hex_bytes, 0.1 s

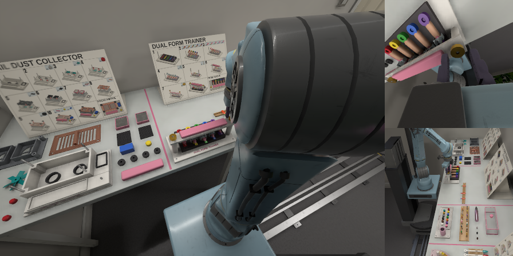R 140 372 401, 0 100 0, 100 0 7, 36. Base. Camera 502, 0 75 66, 100 0 0

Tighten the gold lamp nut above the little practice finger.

7DE8067FF7F57FD5B07FA800800800
